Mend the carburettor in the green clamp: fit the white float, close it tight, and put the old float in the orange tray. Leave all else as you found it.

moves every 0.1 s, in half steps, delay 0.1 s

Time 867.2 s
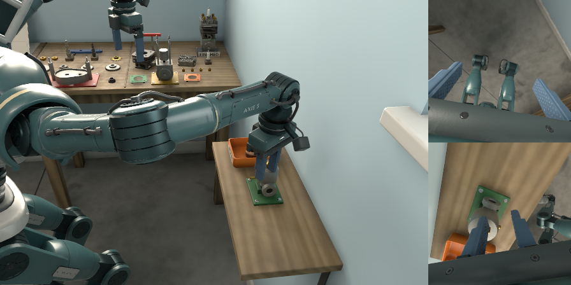C536 R535631402500600500427500432035e477572355 L441603505500600500569500427110e374561535

R477500537500490502500
R494500540500490502500
R513500534500490500500
R527500523500490500500
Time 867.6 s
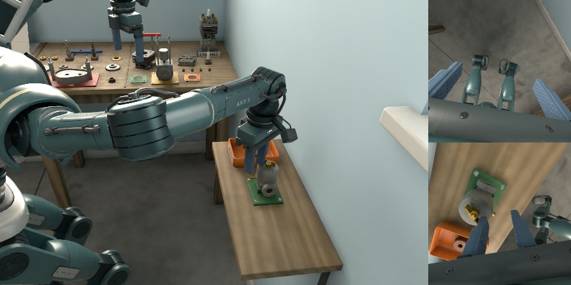C536 R531631408500600500432500427035e477570357 L441603505500600500569500427110e374560535

R538500505502490500500
R541500492502492500500
R531502492
R518502500500498498465
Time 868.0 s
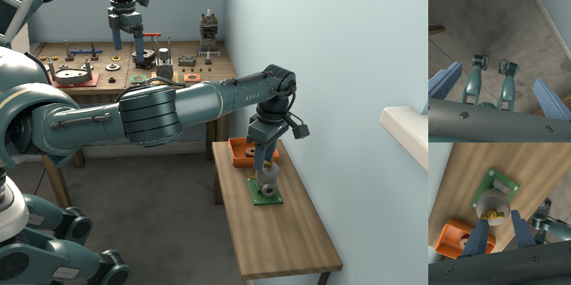C536 R537631410499600500437500422035e480569363 L441603505500600500569500427110e374560535

R507502505
hold
R498502498
hold
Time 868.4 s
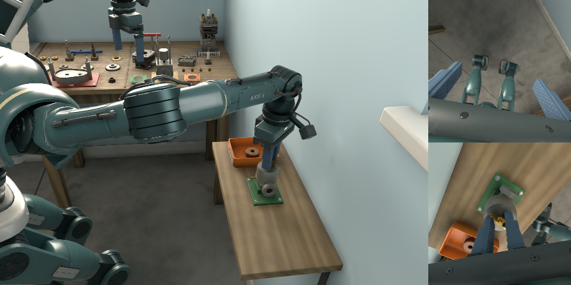C536 R540631411500600500438500421013e481569364 L441603505500600500569500427110e374560535

hold
R500502500500544500500
R500502500500586500500
R500502500500602500500
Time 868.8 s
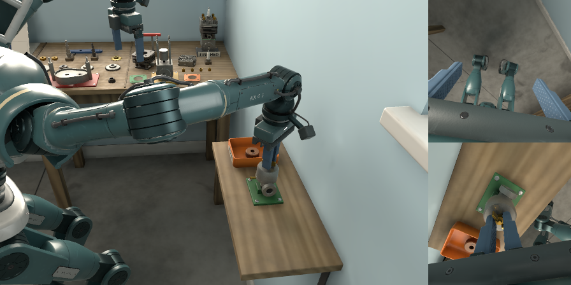C536 R540631411500600500430500429012e481568365 L441603505500600500569500427110e374560535

R500502500498596500500
R500502500498584502500
R500502500500572500500e496482511
R500502500500556500500
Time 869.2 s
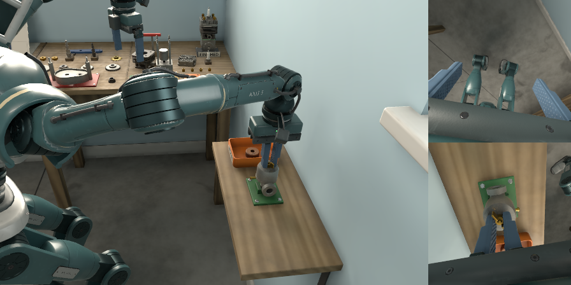C536 R540631411500600500401500488012e480565367 L441603505500600500569500427110e374560535

R500502500500540500500
R500502500500522500500
hold
R500502500500506500500
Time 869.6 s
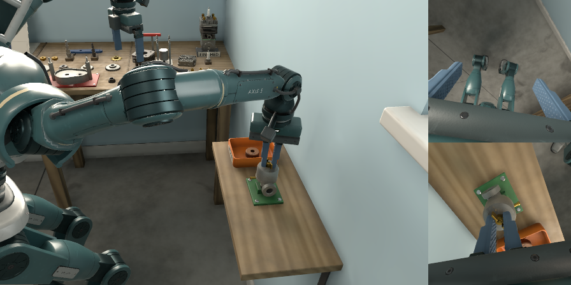C536 R540631411500600500401500515012e479563368 L441603505500600500569500427110e374560535

hold
hold
R500502500500500500523
R500502500500496500500
R500500500500496500500
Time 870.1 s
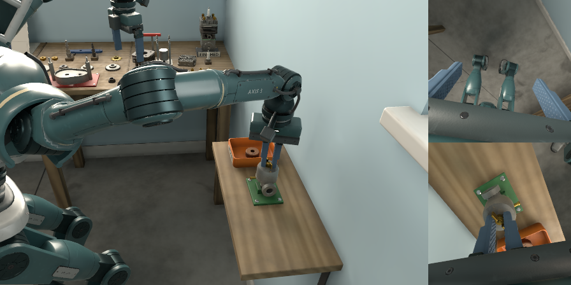C536 R539632411500600500401500515018e479563368 L441603505500600500569500427110e374560535

R500494500500496500500
R500484500
R500470500500500500524
R494448499500500500500
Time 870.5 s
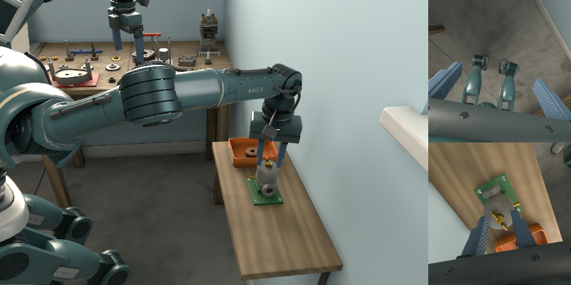C536 R539630410500600500401500513040e479563367 L441603505500600500569500427110e374560535

R481430498
R456428494
R433438493
R418460490
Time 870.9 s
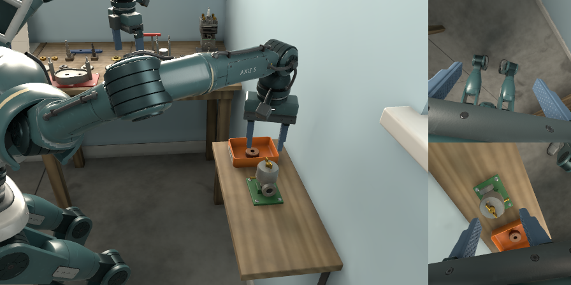C536 R533616410500600500401500513059e475559365 L441603505500600500569500427110e374560535

R410480489
R410496487
R418500490
R435502492
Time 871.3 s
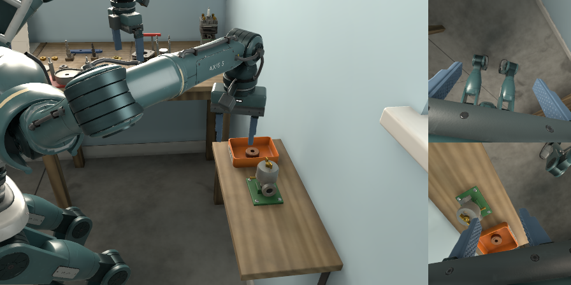C536 R515612407501600500401501513059e466558353 L441603505499600500569500427110e374560535

R458500494
R479500498
hold
hold
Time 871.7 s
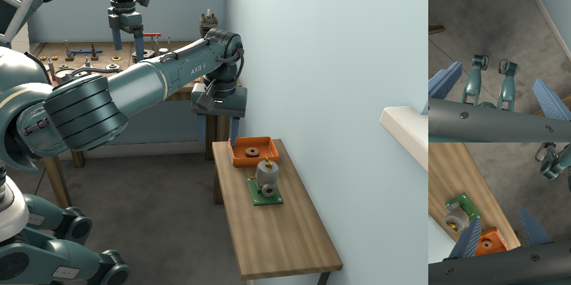C536 R507612406500600500401500513059e461559347 L441603505500600500569500427110e374560535

hold
hold
hold
hold
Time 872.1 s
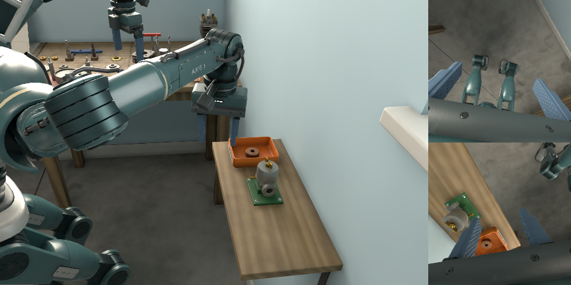C536 R507612406500600500401500513059e461559347 L441603505500600500569500427110e374560535

hold
hold
hold
hold
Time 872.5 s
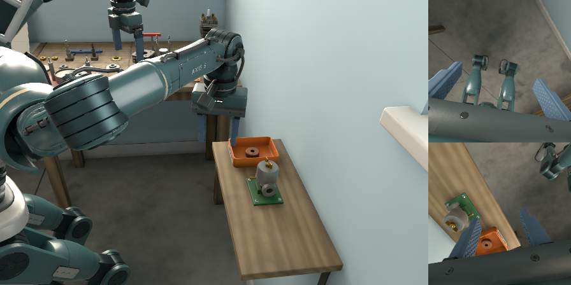C536 R507612406500600500401500513059e461559347 L441603505500600500569500427110e374560535

done
